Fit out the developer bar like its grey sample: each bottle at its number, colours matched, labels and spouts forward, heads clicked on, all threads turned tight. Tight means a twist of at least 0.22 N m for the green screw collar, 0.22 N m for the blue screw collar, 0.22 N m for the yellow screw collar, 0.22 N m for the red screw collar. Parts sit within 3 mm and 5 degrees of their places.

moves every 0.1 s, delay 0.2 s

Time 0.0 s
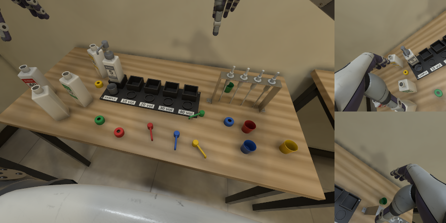C554 R538548374500600500522500598096t515488623i521606624m504606625r487607622l472604602e594528301 L414539349500600500478500402096t515512623i521394624m504394625r487393622l472396602e365533270 E512554

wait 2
Li501500500r500511501l500502501
Li502500500m501500500r500542494l502524507
Li502500500m502500500r502563467l506554496
Lr503550448l507560468
Ll505537455
Ll501510466
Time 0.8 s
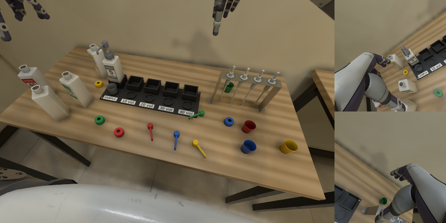C554 R538548374500600500522500598096t515488623i521606624m504606625r487607622l472604602e594528301 L414539349500600500478500402096t515512623i523395624m505394625r489451601l476439605e365533270 E512554

Ll500500486
Lr500499495l500499494
R500499500 L500499500
R500495500e500495500 L500495500r500500498e500495500
R500490500e500489500 L500490500r500500499e500490500
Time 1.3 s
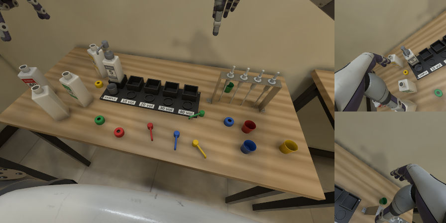C554 R538548374500600500522500598096t515488623i521606624m504606625r487607622l472604602e594528301 L414539349500600500478500402096t515512623i523394624m506394625r490460568l478461561e365533270 E512554

R500485500e500484500 L500485500e500485500
R500481500e500482500 L500481500e500481500
R500476500e499478500 L500476500e501476499
R500476500e499478500 L500476500e501475498
R500478500e500479500 L500478500e500477499
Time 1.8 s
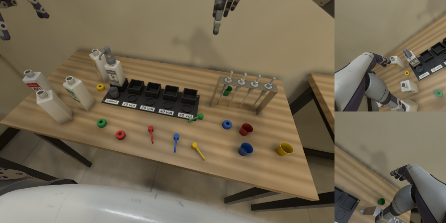C554 R538547374500600500522500598096t515488623i521606624m504606625r487607622l472604602e594529301 L414538349500600500478500402096t515512623i523394624m506394625r490460566l479461560e365533269 E512554

R500479500e500480500 L500479500e500479500
R500480500e500480500 L500479500e500479500
R500479500e500479500 L500479500e500479500
R500479500e500478500 L500479500e500479500
R500480500e500480500 L500480500e500481500
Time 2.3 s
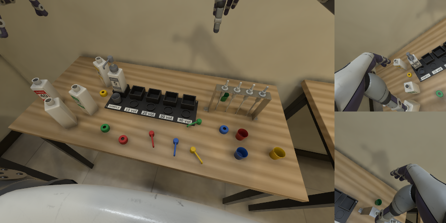C554 R538546374500600500522500598096t515488623i521606624m504606625r487607622l472604602e594528301 L414537349500600500478500402096t515512623i523394624m506394625r490460566l479461560e365532269 E512554

R500481500e500481500 L500481500e500481500
R500481500e500481500 L500482500e500482500
R500481500e500481500 L500482500e500481500
R500482500e501482500 L500482500e500482501
R500481500e501480500 L500480500e500480501
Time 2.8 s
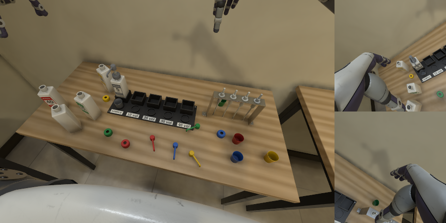C554 R538546374500600500522500598096t515488623i521606624m504606625r487607622l472604602e594528301 L414537349500600500478500402096t515512623i523394624m506394625r490460566l479461560e365531269 E512554

R500479500e501479500 L500479500e500479501
R500477500e500478500 L500477500e500477500
R500477500e500477500 L500477500e500477500
R500478500e500477500 L500478500e500478500
R500478500e500478500 L500478500e500478500
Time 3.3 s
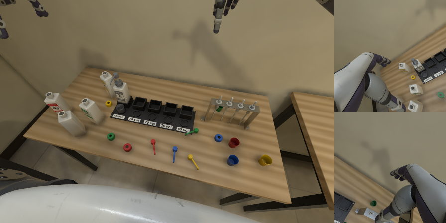C554 R538546374500600500522500598096t515488623i521606624m504606625r487607622l472604602e594529301 L414537349500600500478500402096t515512623i523394624m506394625r490460566l479461560e365532269 E512554

R500478500e500478500 L500478500e500478500
R500478500e500478500 L500478500e500478500
R500481500e501480500 L500481500e500481501
R500484500e502482500 L500484500e499486502
R500489500e501486500 L500489500e499491502
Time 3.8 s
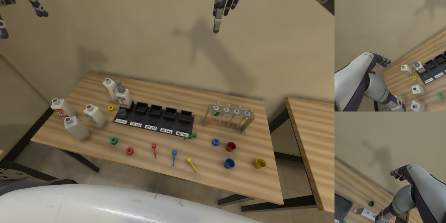C554 R538547374500600500522500598096t515488623i521606624m504606625r487607622l472604602e594528301 L414537349500600500478500402096t515512623i523394624m506394625r490460566l479461560e365532269 E512554

R500495500 L500495500e500495501
Le500498500
hold
L500499500
hold
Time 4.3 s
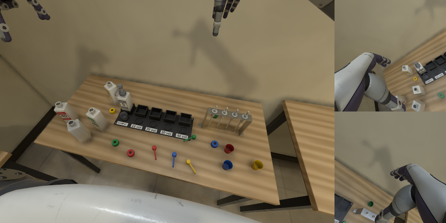C554 R538548374500600500522500598096t515488623i521606624m504606625r487607622l472604602e594528301 L414539349500600500478500402096t515512623i523394624m506394625r490460566l479461560e365533270 E512554

hold
L498506503t500496501i500505501m500502500
L497513506t500485504i500510503m500508501r500499498l500500498
L496517507t500495501i501504501m500505500r500499500l501500500
L495517507t500493501i500503500m500502500l501500500
L495518506500499500500t500480501i500509501m500508500r500500498l500500499
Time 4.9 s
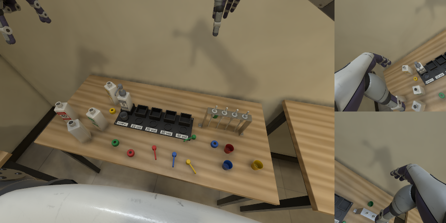C554 R538548374500600500522500598096t515488623i521606624m504606625r487607622l472604602e594528301 L413542350500600500478500402094t515507625i523400626m506397626r490460566l478461559e364536271 E512554

L495518506501499500500t500500499i500502499m500504499r500501500l500500501
L496519506i500501499m500504500l500500501
L496520506t500509498i500499499m500503500l500500501
L495522506t500500499i500502500
L495523506t500491501i500504501m500505500r500499499l500500499
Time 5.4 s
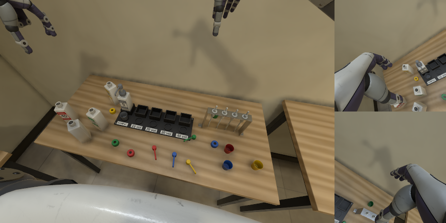C554 R538548374500600500522500598096t515488623i521606624m504606625r487607622l472604602e595528301 L411552354501600501479501402079t515499625i524406626m506405625r490460565l479461560e365553277 E512554

L495524506500499500500t500497500i500504500r500499500
L495525506t500497500m501505500
L496526507t500499499
L496528507i500503500m500505500l500500501
L496530506t500497500i500504500
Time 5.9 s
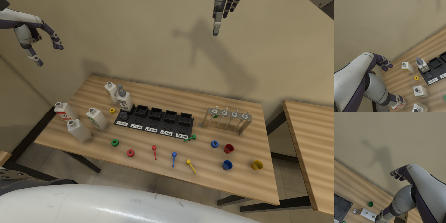C554 R538548374500600500522500598096t515488623i521606624m504606625r487607622l472604602e594528301 L408564357501600501480501402071t515496625i523410626m506411625r490459565l479461559e369570280 E512554

L496533506t500495500m500505500
L495536506t500495500i500503500
L495539506501499500500t500496500i500504500m500505500
L496544506t500496500
L496550506t500496500i500504500m500505500
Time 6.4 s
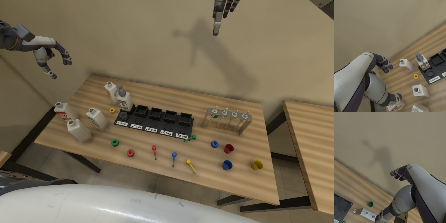C554 R538548374500600500522500598096t515488623i521606624m504606625r487607622l472604602e594528301 L406582361501600501480501402060t515491624i523415626m506418625r490459566l478461560e373583277 E512554

L496556506t500496500i500504500
L496560506t500496500i500505500m500503500
L497562505t500496500i500505500
L498561503t500499500i500501500m500501500
L499557502t501488498i500506499m500507498r500500499l501500498
